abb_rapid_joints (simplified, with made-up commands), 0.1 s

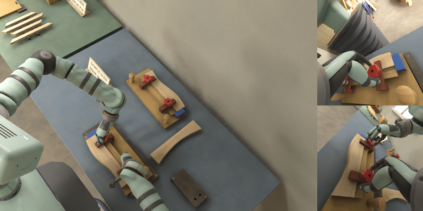R joints 46 39 -70 117 57 -65 40, 340 -9 892, 0 -2 -100, 43 90 -2, 28, tips 13 11 105, 13 67 105, 5 37 61. L joints 67 49 -87 94 140 -87 -82, 345 151 895, 0 1 -100, 91 41 1, 27, tips 13 -12 104, 13 -67 105, 6 -37 60. Torso joints 335. Base. Camera 122 -372 2066, 37 36 -86, 76 -65 5
T_ROB_R: MoveAbsJ [45.8,39.0,-70.0,116.9,57.3,-65.3,39.6], v10, fine, tool0;
T_ROB_R: g_MoveTo 28.2;
T_ROB_R: Set_thumb [12.7,11.2,104.5];
T_ROB_R: Set_index [12.5,67.2,105.2];
T_ROB_R: Set_middle [5.4,36.7,60.6];
T_ROB_L: MoveAbsJ [67.5,48.8,-87.3,94.4,139.7,-86.9,-81.7], v10, fine, tool0;
T_ROB_L: g_MoveTo 27.5;
T_ROB_L: Set_thumb [13.0,-11.7,104.2];
T_ROB_L: Set_index [12.6,-66.9,105.4];
T_ROB_L: Set_middle [5.5,-36.7,60.4];
Set_torso [334.9];
Set_base [0.0,0.0,0.0];

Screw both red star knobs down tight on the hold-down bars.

T_ROB_R: MoveAbsJ [56.2,41.0,-76.7,108.2,85.3,-52.1,-3.2], v500, fine, tool0;
T_ROB_R: g_MoveTo 27.7;
T_ROB_R: Set_thumb [12.5,11.1,104.5];
T_ROB_R: Set_index [13.1,66.2,105.2];
T_ROB_R: Set_middle [5.4,36.6,62.0];
T_ROB_L: MoveAbsJ [62.7,56.2,-84.5,100.7,133.4,-68.7,-69.8], v300, fine, tool0;
T_ROB_L: g_MoveTo 27.6;
T_ROB_L: Set_thumb [13.0,-11.6,104.2];
T_ROB_L: Set_index [12.6,-67.1,105.5];
T_ROB_L: Set_middle [5.5,-36.4,62.3];
Set_base [0.0,-0.2,0.0];
